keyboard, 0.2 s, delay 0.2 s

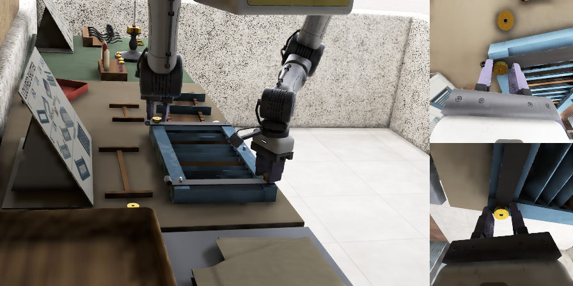R 180 548 1259, 0 100 0, -58 0 81, 33. L -120 544 1609, 0 100 0, 99 0 -16, 33. Base. Camera 1412, 3 36 93, 100 -9 0

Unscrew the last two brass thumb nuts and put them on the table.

R> e17 L> e17
